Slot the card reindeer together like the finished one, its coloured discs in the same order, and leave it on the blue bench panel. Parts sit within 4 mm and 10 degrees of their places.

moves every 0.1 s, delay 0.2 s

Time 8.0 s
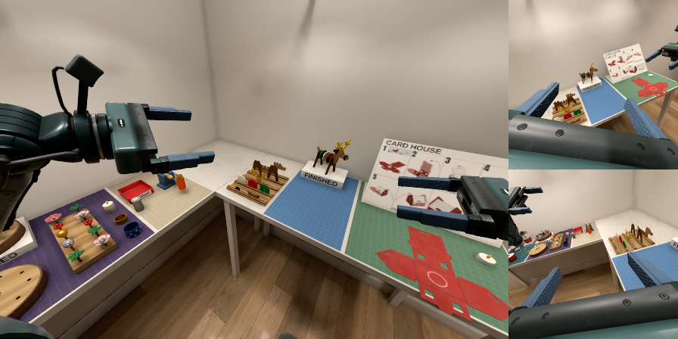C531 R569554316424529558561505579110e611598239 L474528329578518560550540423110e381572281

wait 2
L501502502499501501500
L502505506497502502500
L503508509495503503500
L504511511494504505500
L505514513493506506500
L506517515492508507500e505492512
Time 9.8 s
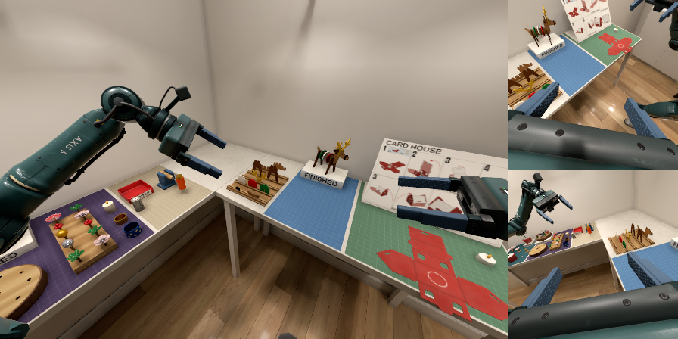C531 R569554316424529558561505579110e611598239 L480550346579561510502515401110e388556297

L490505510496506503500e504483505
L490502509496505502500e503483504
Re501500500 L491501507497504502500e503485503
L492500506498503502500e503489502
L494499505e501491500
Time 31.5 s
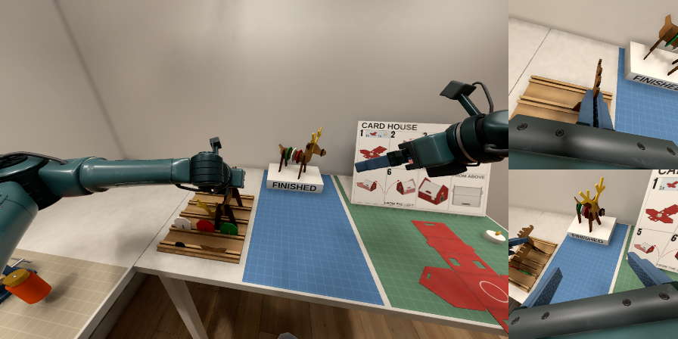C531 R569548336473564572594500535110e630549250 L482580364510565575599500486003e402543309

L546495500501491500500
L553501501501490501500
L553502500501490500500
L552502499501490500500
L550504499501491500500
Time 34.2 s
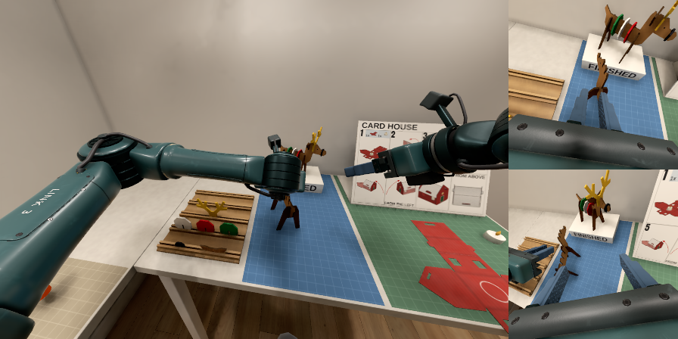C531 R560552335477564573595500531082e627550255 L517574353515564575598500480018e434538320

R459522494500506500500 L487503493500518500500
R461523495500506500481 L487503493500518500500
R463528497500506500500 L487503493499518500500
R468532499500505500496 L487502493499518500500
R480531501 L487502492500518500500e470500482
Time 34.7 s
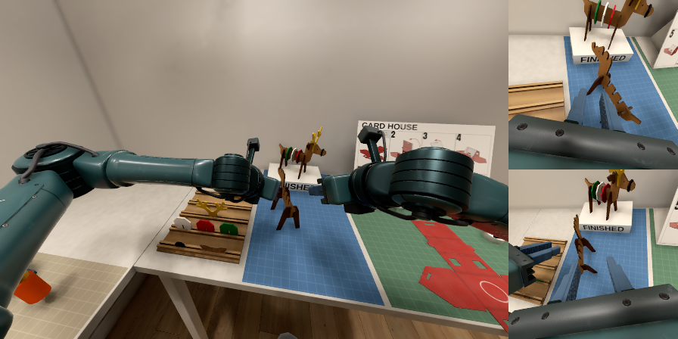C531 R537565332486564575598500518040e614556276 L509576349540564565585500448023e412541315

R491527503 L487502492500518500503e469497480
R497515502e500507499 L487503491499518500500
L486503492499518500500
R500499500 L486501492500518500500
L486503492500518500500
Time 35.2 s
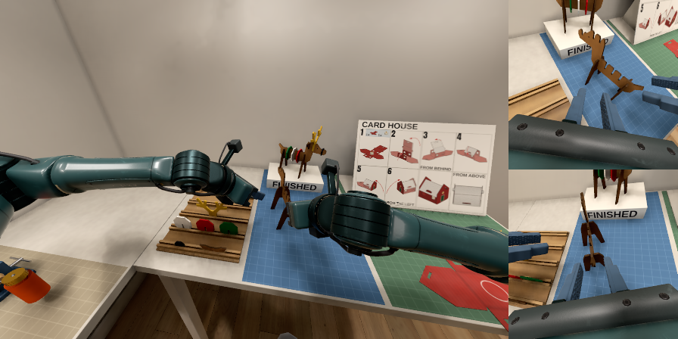C531 R527579333489564576599500514036e605563282 L502577344560565547562500422026e395540304

L485502492500518500500
L485503491500519500500
L485503491500519500500
R500500500 L484503491500519500503
L483502490500518500500
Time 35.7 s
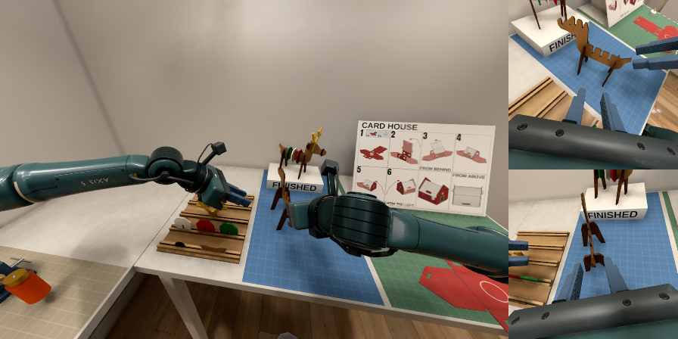C531 R527579333489564576599500514036e605563282 L494578340572564525532500405026e385542295

L483503489500519500500
L483504489500519500500
L483507490500518500500
L487515493500513500500
L492522495500508500500
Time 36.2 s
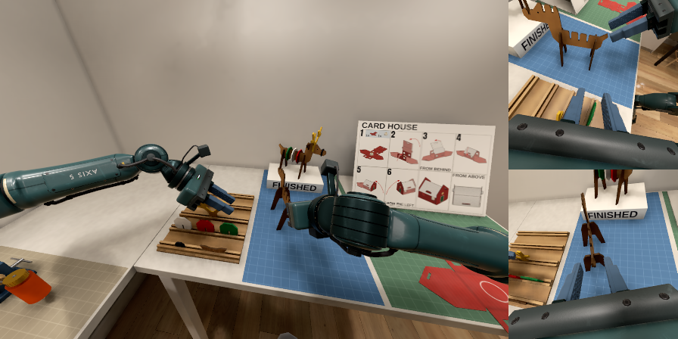C531 R527579333489564576599500514036e605563282 L484580335576564498498500400029e382546291

L496516497500504500500
hold
hold
hold
R498510505500502501490 L500509501500499500495
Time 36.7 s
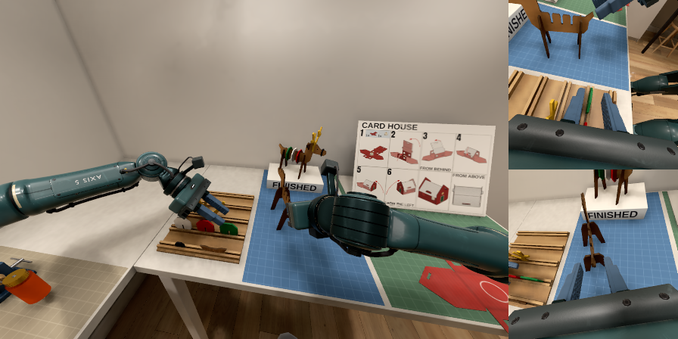C531 R527579333489564576599500514036e605563282 L480587332576564487484500401029e381549290

R497520510500503501484 L499518501500499500489
R497521512 L499520501
R498516511500501500500 L500517500
R499508506 L500510500
L500503500
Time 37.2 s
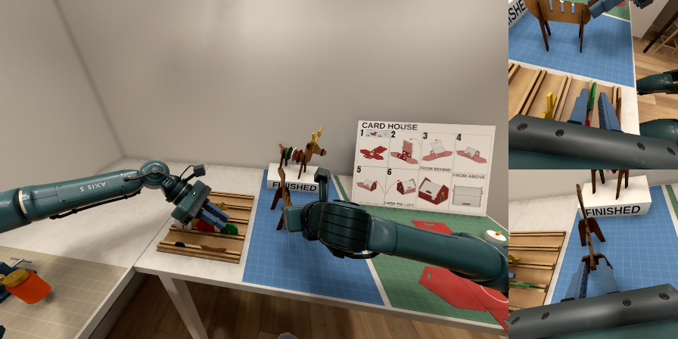C531 R526587337491564576599500511020e604567282 L480593333576564488485500401018e381551290

R500500500
R500500500500500500480 L500500499500500500482
hold
L500500500
hold
hold
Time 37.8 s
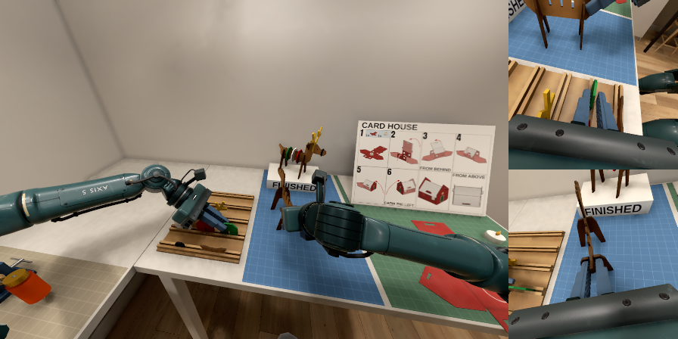C531 R526588338492564576599500511006e603568282 L480595333576564488485500401007e381552290

hold
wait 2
L500486500
L500471500e499488500
L500459501e499485500
L503455502e501486503
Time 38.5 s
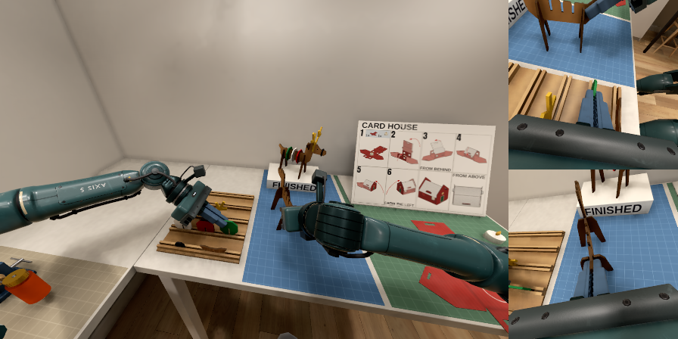C531 R526588338491564576599500511003e603568282 L480591332576564488485500401003e381551290

L512456504500497500500e506487509
L523462508500494500500e513486515
L535476512500492500500
L543489515500489500500
L548496516500488499500
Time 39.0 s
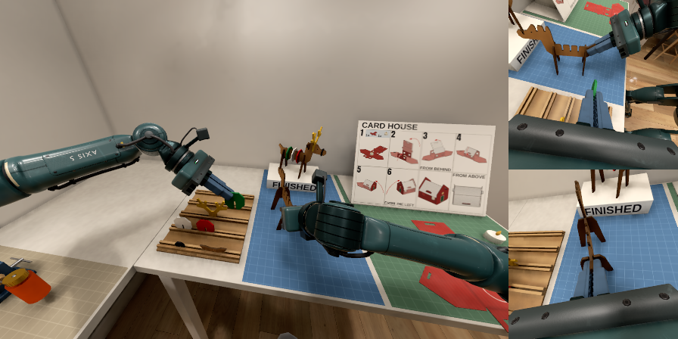C531 R526588338492564576599500511003e603568282 L487568335576565493490500400003e384543294

L548500516501489499500
L548502514501491500500
L546503512500493500500e535487522
L539503509500495500500e532491518
L529503505e526496513
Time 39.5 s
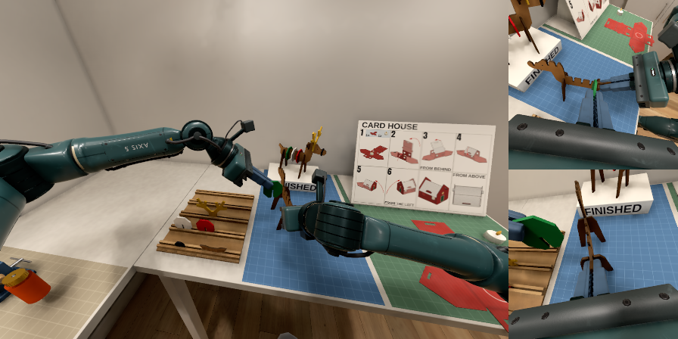C531 R526588338492564576599500511003e603568282 L513567343576564507509500400003e400538308

L516503503e513497506
Le505499502
L500500500
hold
hold
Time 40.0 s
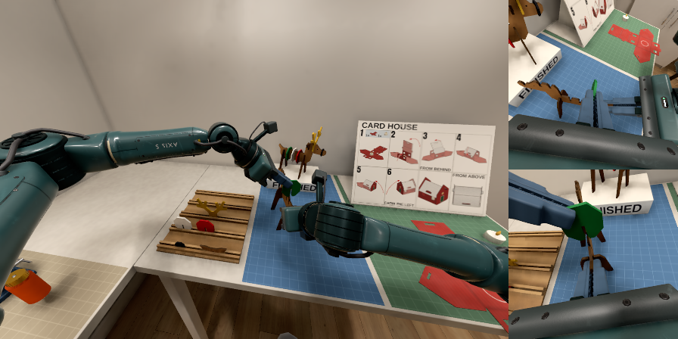C531 R526588338492564576599500511003e603568282 L524568345576565509512500401003e411535314

L499505499500501500500
L499510498
L499515498500501500500
L500517499
L500516500
L500514500
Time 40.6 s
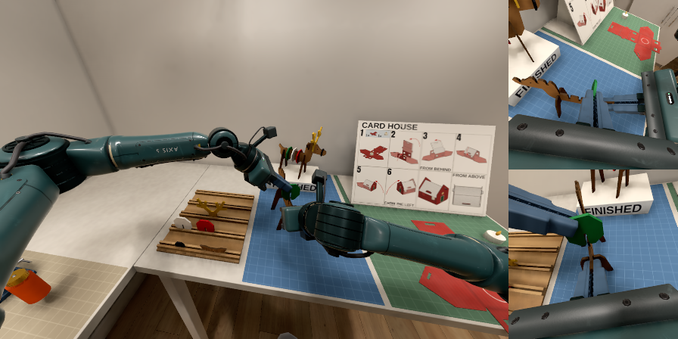C531 R526588338492564576599500511003e603568282 L524572344576564508511500401003e411537314

L500513500
L500512500
L500511500
L500510499
L500511500500500501500
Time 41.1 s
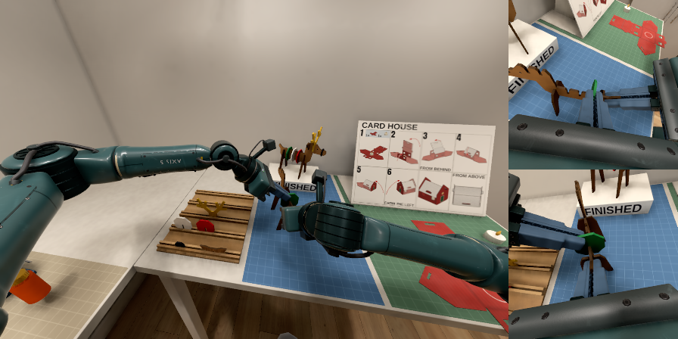C531 R526588338492564576599500511003e603568282 L524580344576564508511500401003e411541314

L500511500
L501507500500500501500
hold
hold
L500503500500500501510
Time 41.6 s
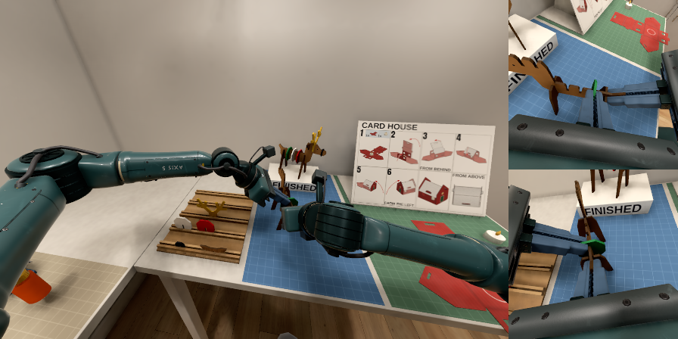C531 R526588338492564576599500511003e603568282 L524583344576564508511500401003e411542314

L500501500
hold
L500497499
L492489499
L481482499
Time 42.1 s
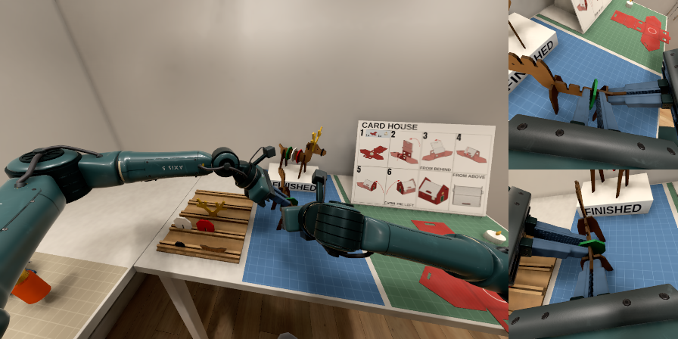C531 R526588338492564576599501511003e603568282 L524584344576565508511500401013e411542314

L467486497500502500500
L457495496499505500505
L450500496499506500500
L448501495500506500506e464507471
L447501495500506500500e466504471
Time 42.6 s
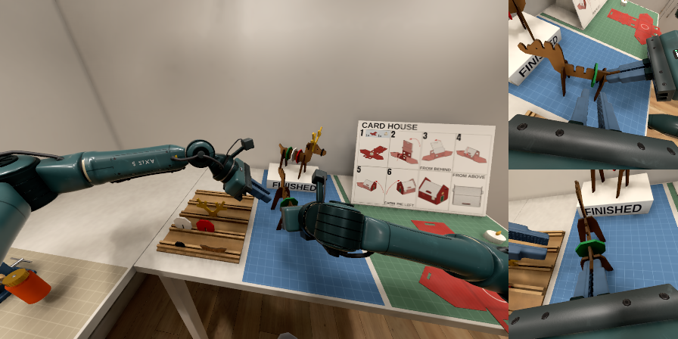C531 R526588338491564576599501511003e603568282 L507578343576565505506500400018e400542308

L447502495499506500500
L447502496499505500500
L446502496500505500505
L447501496500506499500
L447502495500506499503
